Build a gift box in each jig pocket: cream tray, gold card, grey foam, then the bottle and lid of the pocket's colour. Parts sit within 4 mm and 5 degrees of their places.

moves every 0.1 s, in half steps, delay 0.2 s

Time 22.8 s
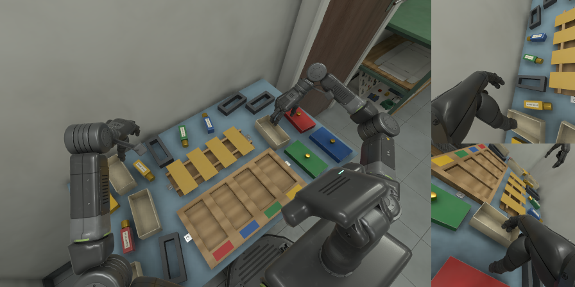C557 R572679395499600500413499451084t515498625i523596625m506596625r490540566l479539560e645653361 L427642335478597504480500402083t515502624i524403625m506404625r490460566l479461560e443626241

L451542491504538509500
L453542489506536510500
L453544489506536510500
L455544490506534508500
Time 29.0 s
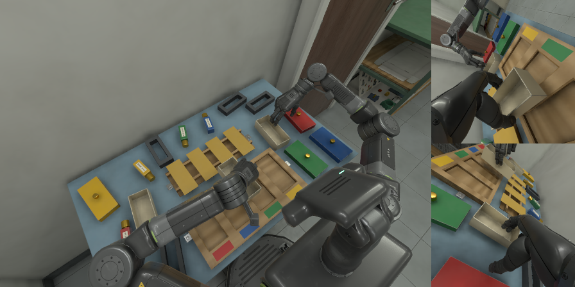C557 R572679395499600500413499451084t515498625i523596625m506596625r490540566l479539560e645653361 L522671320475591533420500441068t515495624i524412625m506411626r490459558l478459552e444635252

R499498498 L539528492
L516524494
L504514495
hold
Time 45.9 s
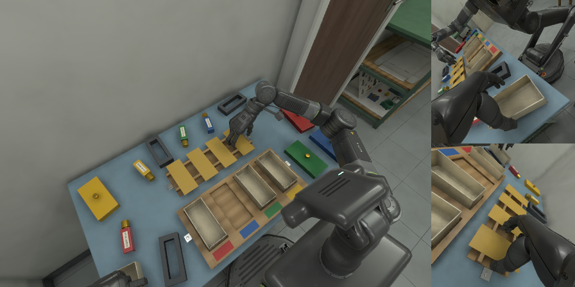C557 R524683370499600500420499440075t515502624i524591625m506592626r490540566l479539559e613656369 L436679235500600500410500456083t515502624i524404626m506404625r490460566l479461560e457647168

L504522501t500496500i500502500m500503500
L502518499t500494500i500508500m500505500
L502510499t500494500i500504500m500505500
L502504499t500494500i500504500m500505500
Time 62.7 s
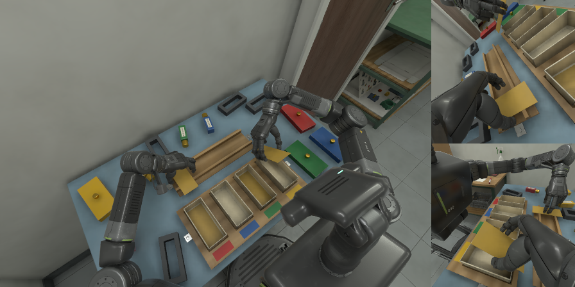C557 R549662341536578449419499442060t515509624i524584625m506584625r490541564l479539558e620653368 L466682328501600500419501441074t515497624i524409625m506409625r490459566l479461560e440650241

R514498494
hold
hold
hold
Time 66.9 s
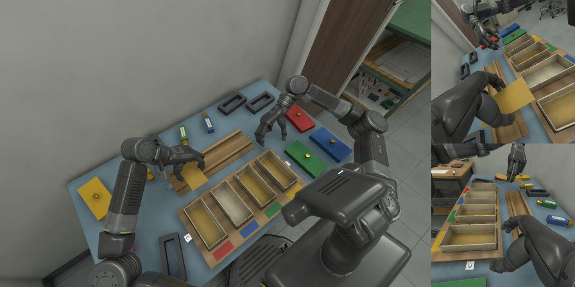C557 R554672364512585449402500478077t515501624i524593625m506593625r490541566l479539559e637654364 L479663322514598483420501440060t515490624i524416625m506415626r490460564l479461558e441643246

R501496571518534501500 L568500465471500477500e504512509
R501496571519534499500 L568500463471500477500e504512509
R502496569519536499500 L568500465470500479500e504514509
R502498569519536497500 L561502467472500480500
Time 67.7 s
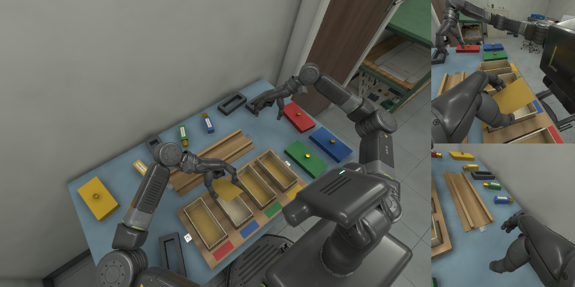C557 R554672396492596473405501530077t515501624i524593625m506593625r490541566l479539559e642651362 L507663308540575447420500440060t515490624i524416625m506415626r490460564l479461558e442648250

R497496570517536492500e481484509
R497500570515534490500
R498500568515534490500
R497506563513532489500
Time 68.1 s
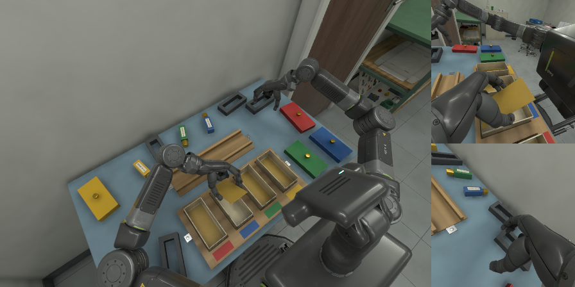C557 R553672412492599487416500554077t515501624i524593625m506593625r490541566l479539559e639648363 L509663307542572445420501440060t515490624i524416625m506415626r490460564l479461558e442650250

R497514557513530491500 L499498496
R496530551511526491500
R499542541508522492500
R498540522505514495500
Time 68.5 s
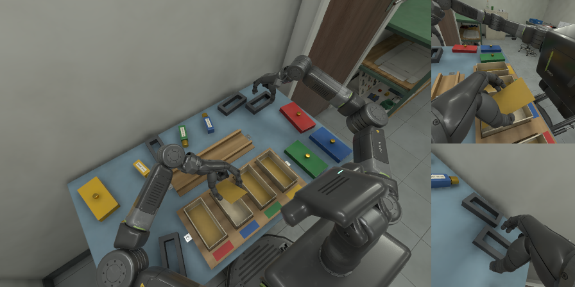C557 R552675426497600497430500571077t515501624i524593625m506593625r490541566l479539559e633647366 L509663306542572445420501440060t515490624i524416625m506415626r490460564l479461558e442650250

R500530508
R500514500
hold
hold
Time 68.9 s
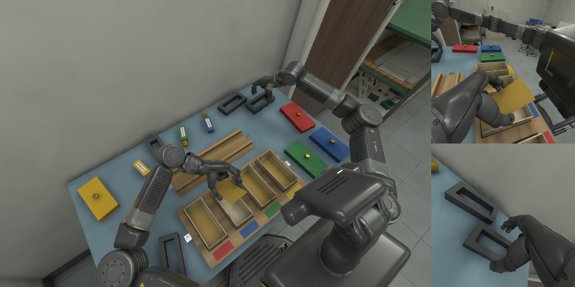C557 R552683431500600500436500577077t515501624i524593625m506593625r490541566l479539559e630649367 L509663307542572445420501440060t515490624i524416625m506415626r490460564l479461558e442650250

R499498496501500498500
Lt501498500
hold
hold
hold
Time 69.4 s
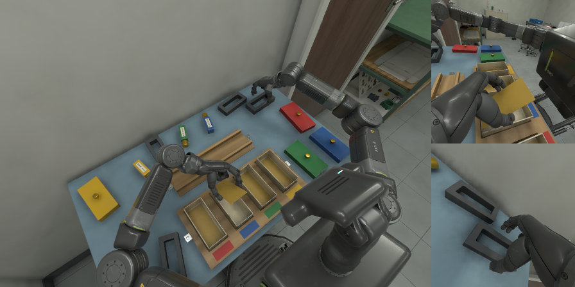C557 R552684431501600500436500577077t515501624i524593625m506593625r490541566l479539559e630649367 L509663306542572445420501440060t515490624i524416625m506415626r490460564l479461558e442650250

R499494498
L499500496
hold
hold
hold
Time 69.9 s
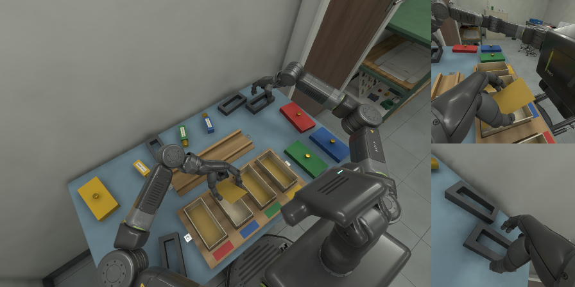C557 R552683431501600500436500577077t515501624i524593625m506593625r490541566l479539559e630649367 L509663306542572445420501440060t515490624i524416625m506415626r490460564l479461558e442650250

R501502496499500502500 L501502496
R503510497 L502506494
R502518499 L502512492502498499500
R501520498t500502500i500497500m500497500 L502518492e498506491
R501518498t500505500i500495500m500495500 L502530494e500510494
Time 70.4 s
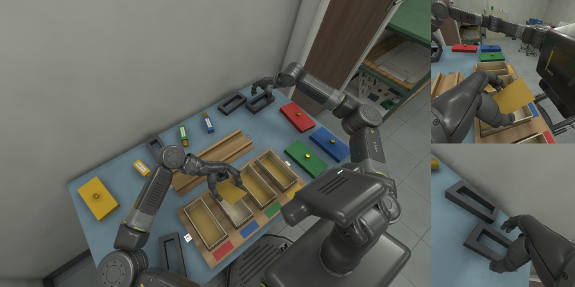C557 R552684431500600500436500577077t515501624i524593625m506593625r490541566l479539559e631650366 L509664306542572445420501440060t515490624i524416625m506415626r490460564l479461558e442650249

R501510498t500507500i500493500m500492500 L501540496e501516498
Rt500511500i500489500m500489500 L499542498
Rt500501500i500499500m500499500 L496534499
Rt500502500i500499500m500499500r500500499l500500499 L496524501
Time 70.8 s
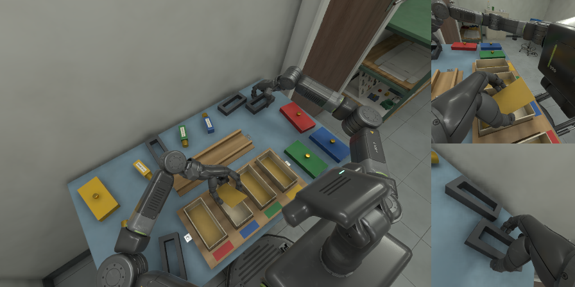C557 R553688431500600500436500577068t515505624i524588625m506588625r490541566l479539559e631651366 L510670305543573446420502440060t515490624i524416625m506415626r490460564l479461558e442653247

Rt500502500i500499500m500499500 L496514499t500498500i500501500
Rr500500498l500500498 L498506499t500499500
Rt500502500 L499502498t500501500i500499500m500499500
Rt500501500i500499500m500499500 Lt500502500i500498500m500498500
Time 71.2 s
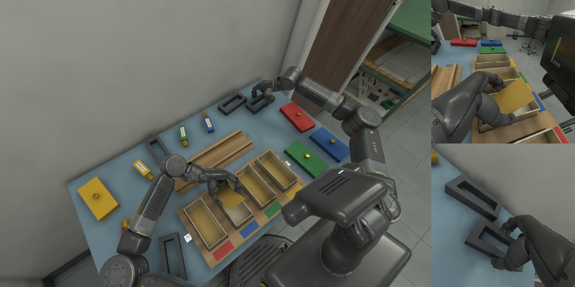C557 R552689431500600500436500577059t515510625i524583625m506583625r490541565l478539559e631651366 L509676306543573446420502440060t515490624i524416625m506415626r490460564l479461558e442656247

Rt500501500i500499500m500499500 Lt500502500i500497500m500497500
Lt500503500i500497500m500497500
Rt500502500i500499500m500499500 Lt500505500i500496500m500496500r500500501l500500501
Ri500498500m500499500 Lr500500502
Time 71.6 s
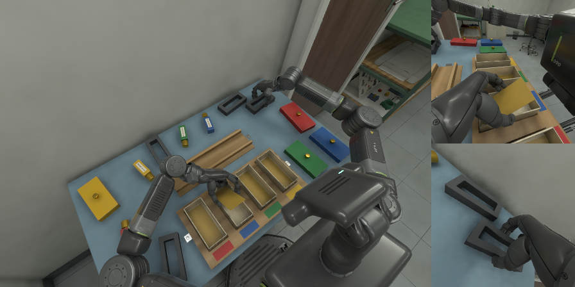C557 R553689431500600500436500577055t515512625i524582625m506581625r490541564l478539557e631651366 L509677306543573446420502439064t515492624i524414625m506413626r490460564l479461558e442656247

Ll500500502
Rt500501500m500498500
Rt500502500i500499500
hold
Ri500498500m500499500
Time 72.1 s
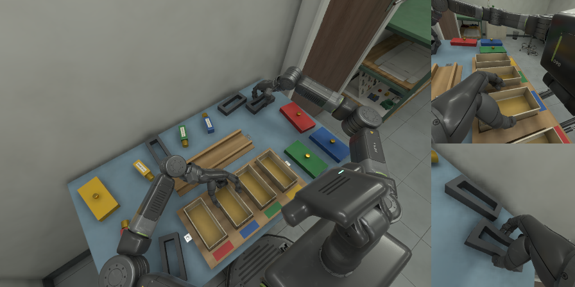C557 R553689431500600500436500577051t515513625i524580625m506580625r490541564l478539557e631651366 L509676306543573446420502439072t515497624i524410625m506409626r490460566l479461560e442656247

Rt500502500m500499500
hold
Rt500502500i500498500m500498500
R499486496t500502500r500500499 L496490501502500501500
R499470496m500498500l501501499 L488482507505500504500t500502500i500498500m500498500
R500444492502498501500t500502500i500498500 L469478521510500509500t500503500i500497500
R500426484502494501500m500499500e500470500 L451480534517502513500m500498500
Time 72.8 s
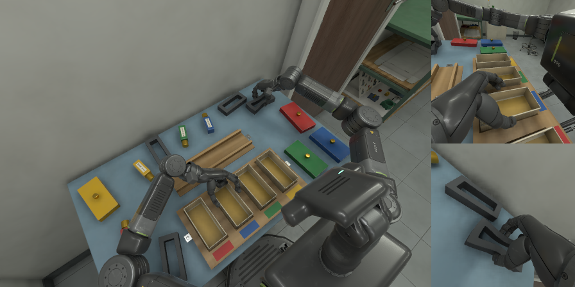C557 R552687431500600500436500577045t515516625i524577626m506577625r490541563l478539557e631651366 L508675306542573447420502439072t515497624i524410625m506409626r490460566l479461560e442656247

R502420461502484501500m500499500r500500501l500500501 L435484548522502517500e505472518
R502426440501474502500i500499500m500498500 L425490554526500520500e507472521
R502448424503466503500 L420492557528500520500e509478521
R503472416503464503500i500499500 L420496557530502521500e510482524
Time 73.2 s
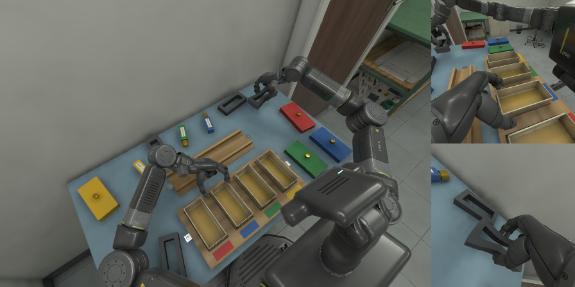C557 R553673426499600501430499572043t515518625i524575626m506576625r490541563l479540557e632646366 L496673315534583457420502440077t515499624i524407625m506407626r490460566l479461560e442652250

R503488414501462504500t500501500r500500501 L421496559529502523500e510482524
R503496416501462504500i500499500 L422496557527500522500e510484524
R503500414501462504500l500500501 L421498559527500522500e512486524
R502498411501462504500t500501500m500499500 L419496559529500523500e514486525
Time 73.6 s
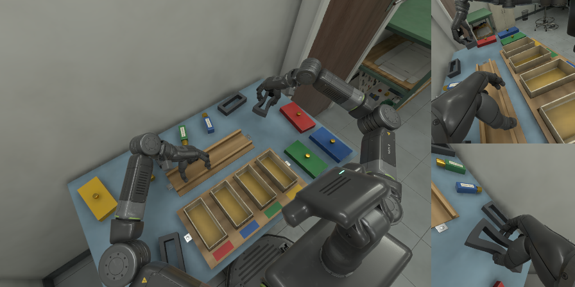C557 R553668409496600502414495551041t515518625i524574626m506574625r490541564l479540558e641645363 L479672328520595475419501441077t515499624i524407625m506407626r490460566l479461560e444647254

R503498414501462504500i500499500 L420496557530502521500e515488527
R503498414501460504500 L420498557530502521500e515488527
R503498416498462506500t500501500 L422500557530500521500
R502498418498462506500t500502500 L422500557530500521500
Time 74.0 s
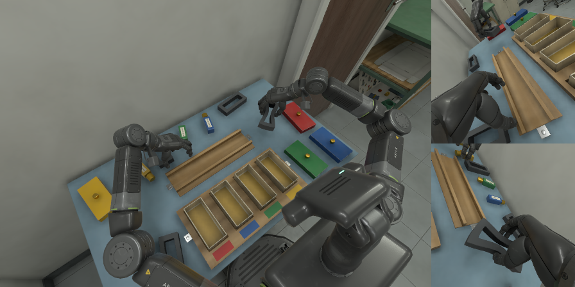C557 R554668391492600503404492525040t515518625i524574626m506574625r490541565l478540558e649647359 L461672342505600494419501442077t515499624i524407625m506407626r490460566l479461560e446644259

R503498414499462504500m500499500 L425506554528500520500
R503498416499462504500i500499500 L435518546524500519500
R503498416499462504500 L448532538519500515500
R503498416498462506500m500499500 L462542527514500510500
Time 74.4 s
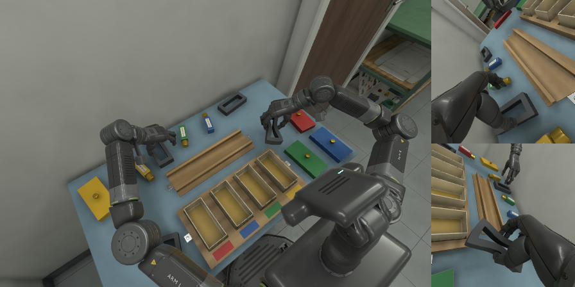C557 R555668373488599500401488498039t515519625i524573626m506573625r490541565l478540558e654648356 L444673354491599514419501442077t515499624i524407625m506407626r490460566l479461560e450643265

R503498416498462506500t500501500i500499500 L479538515509500507500
R503498416498462506500 L493528504505500504500
R502498418497464503500t500502500i500499500m500499500e498496501 L500512500
R501500421497466503500 L501502496
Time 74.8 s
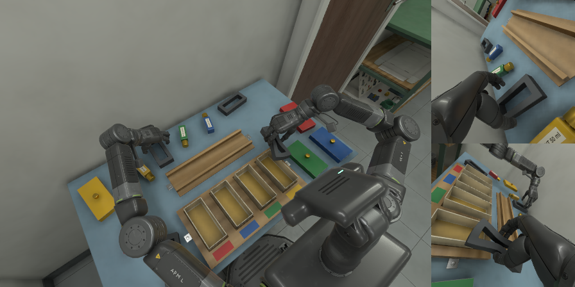C557 R556668356485599496406484470037t515520625i524572626m506572625r490541565l478540558e656649354 L437681360484596522419500442077t515499624i524407625m506407626r490460566l479461560e452646269

R501500428497468503500i500499500m500499500
R502504438497472503500m500499500
R500506456498480501500i500499500
R500508471499488502500t500502500i500499500m500499500
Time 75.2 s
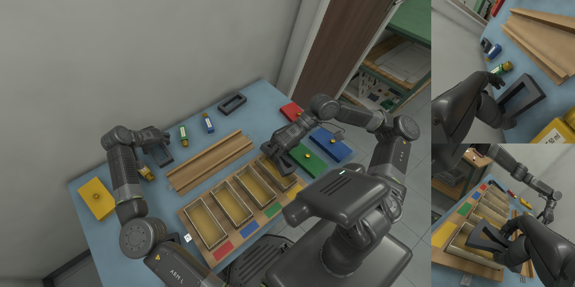C557 R556668340484598491416482449035t516521625i524571626m506571625r490541565l478540558e656649355 L437683360484596522418500442077t515499624i524407625m506407626r490460566l479461560e452647268

R500504485500494500500
Ri500499500m500499500
Ri500498500m500498500
Rt499502500
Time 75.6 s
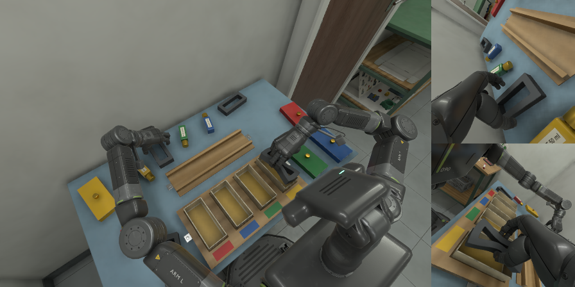C557 R556670335485598489421481442033t516522625i524571626m506571625r490541565l478540558e655650355 L437683360484596522418500442077t515499624i524407625m506407626r490460566l479461560e452647268

hold
Ri500499500m500499500
R501498498t500502500i500498500m500498500
hold
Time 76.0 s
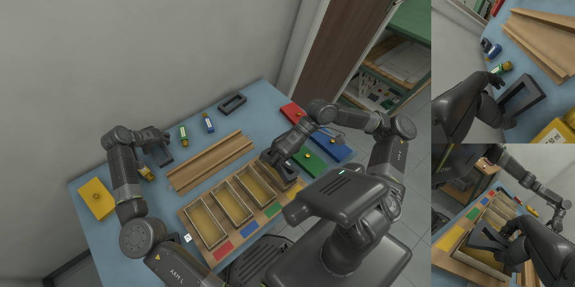C557 R556670335485598488421481442030t515524625i524568626m506568625r490541565l478540558e655650355 L437683360484596522418500442077t515499624i524407625m506407626r490460566l479461560e452647268

R501500498i500498500
Rt500502500m500498500
R501498498i500498500
Rt500502500
Rt500503499i500498500m500498500
R501502498499502502500 L501502498
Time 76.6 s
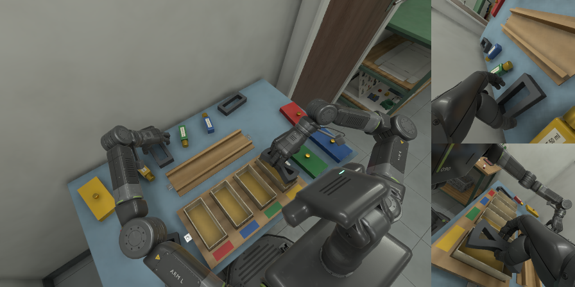C557 R556670335485598488421481442026t515525625i524567626m506566625r490541565l478540558e655650355 L437683360484596522418500442077t515499624i524407625m506407626r490460566l479461560e452647268

R501508498501502504500 L502510499
R502512499501502504500 L502520499
R503512497501504504500 L502524499t500498500i500501500m500501500
R501514496 L501522498t500494500i500505500m500505500
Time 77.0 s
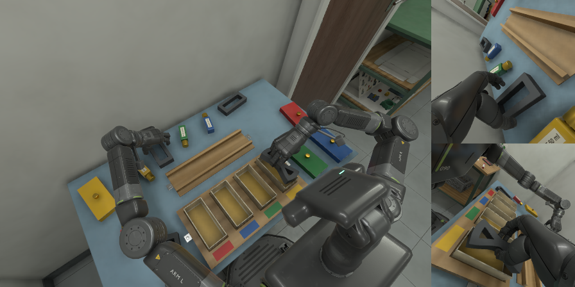C557 R556671335483598489420480443022t515528624i524565626m506565625r490541565l478540558e656650355 L437684360484596522418500442077t515499624i524407625m506407626r490460566l479461560e452648269

R501518498 L501516496t500493500i500506500m500506500
R506514502 Lt500490500i500510500m500510500
R511506505 Lt500499500i500501500m500501500
R508500502506500493500 Lt500497500i500501500m500501500r500500499l500500499
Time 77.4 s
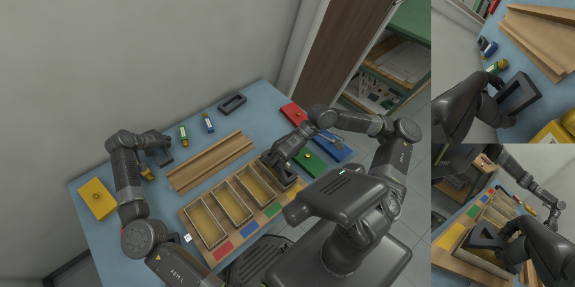C557 R557674335481598489420478444022t515528624i524565626m506565625r490541565l478540558e658651353 L437689360484596522418500442068t515494624i524411625m506411626r490460566l479461560e452651268

R499502498513500483500 Lt500497500i500501500m500501500r500499498l500500498
R490504491516500480500
R486506490514500479500 L499500498r500500498l501500498
R492504492510500486500t500497500i500503500m500503500 Lt500498500i500502500m500502500
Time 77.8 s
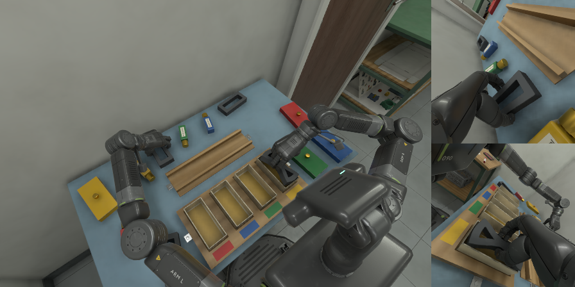C557 R558676336486599493419485443022t515528624i524565626m506565625r490541565l478540558e657651354 L437689360484596522418500442060t515490624i524415625m506415626r490460565l478461559e452651268

R497500495t500487501i500513501m500514501r500500501 Lt500498500r500500499
Rt500478500i500522500m500523500l500499501 Li500502500
R501498498t500480500i500521499m500521499 Lt500498500i500502500m500502499
Rm500512499 Lt500498500i500502500
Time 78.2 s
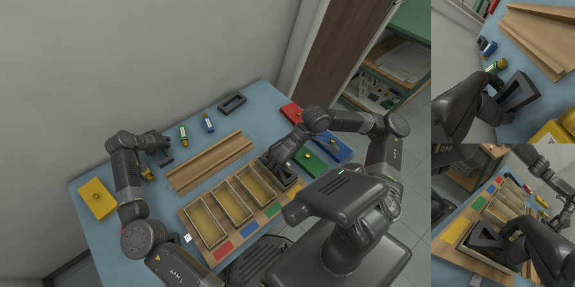C557 R557677335496600501418497443031t515523625i524570626m506570626r490541565l478540558e651650358 L437689360484596522418500442055t515487624i524417625m506417626r490460563l479461557e452651268

Lt500498500m500502500
Rl501500500 Lt500498500i500502500
Lm500502500
Lt500498500i500502500
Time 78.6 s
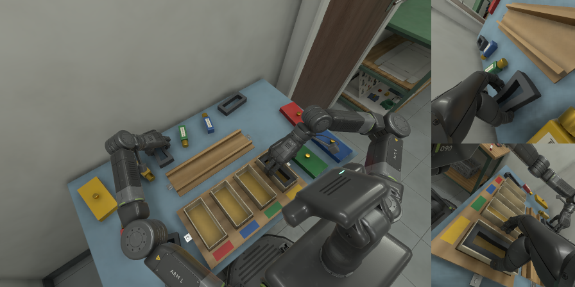C557 R557677335496600501418497443072t515504625i524590625m506590625r490541565l478539559e651650358 L437689360484596522418500442051t515485624i524419625m506420625r490460563l479461557e452651268

Lt500498500m500502500
Li500502500
Lt500498500
Lm500501500
R498492501500502500500 L501488498i500501500m500501500
R496484507500504500500t500499500i500501500m500501500 L501476498
R489480526501512498500t500497500i500502500m500503500 L505452495i500501500m500501500r500500501l500500501e500472500
R481482547501522498500i500502500e487490509 L511428489e496462493
